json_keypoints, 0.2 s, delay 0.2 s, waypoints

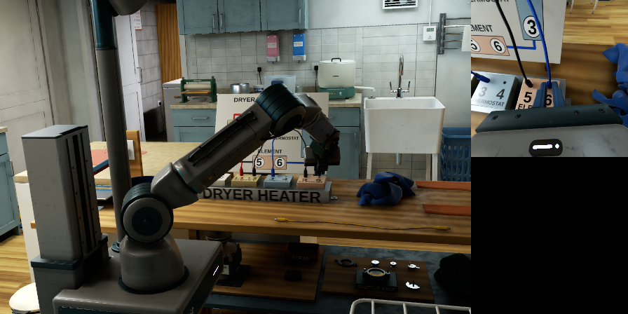R 401 624 94, -12 71 -70, 98 17 0, 11. Base. Camera 518 -966 556, -24 94 -25, 97 23 -5
{"arm": {"points": [415.5, 539.1, 177.8, 385.6, 621.0, 93.9, 416.2, 626.4, 94.0]}, "base": [0.0, 0.0, 0.000]}

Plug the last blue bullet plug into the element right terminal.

{"arm": {"points": [415.5, 539.2, 166.1, 390.0, 621.8, 82.2, 411.7, 625.7, 82.2]}, "base": [-0.2, 0.1, 0.001]}
